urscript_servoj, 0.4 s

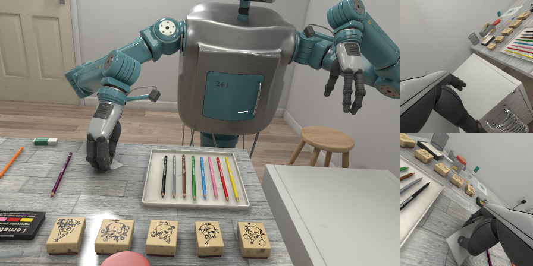R joints 61 55 -31 113 37 -90 52, 610 -350 13, 3 -1 -100, 95 -32 3, 1, tips 16 37 121, 21 56 123, 4 50 124. L joints 96 45 -43 132 67 -116 67, 510 200 167, 0 0 -100, -100 0 0, 96, tips 15 12 123, 21 -106 124, 4 -106 125. Torso joints 91. Camera 1203 -201 380, -90 9 -42, 5 99 9
servoj([1.0574, 0.9546, -0.5424, 1.9798, 0.6522, -1.5709, 0.9125]) # right
rq_move(252) # right
set_thumb([0.016, 0.037, 0.121]) # right
set_index([0.021, 0.056, 0.123]) # right
set_middle([0.004, 0.050, 0.124]) # right
servoj([1.6835, 0.7863, -0.7465, 2.3057, 1.1657, -2.0162, 1.1685]) # left
rq_move(0) # left
set_thumb([0.015, 0.012, 0.123]) # left
set_index([0.021, -0.106, 0.124]) # left
set_middle([0.004, -0.106, 0.125]) # left
set_torso([0.091])

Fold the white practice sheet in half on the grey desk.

servoj([1.0591, 0.9545, -0.5414, 1.9781, 0.6522, -1.5692, 0.9113]) # right
rq_move(240) # right
set_thumb([0.015, 0.031, 0.124]) # right
set_index([0.021, 0.057, 0.124]) # right
set_middle([0.004, 0.046, 0.124]) # right
servoj([1.6857, 0.7840, -0.7474, 2.3034, 1.1654, -2.0174, 1.1681]) # left
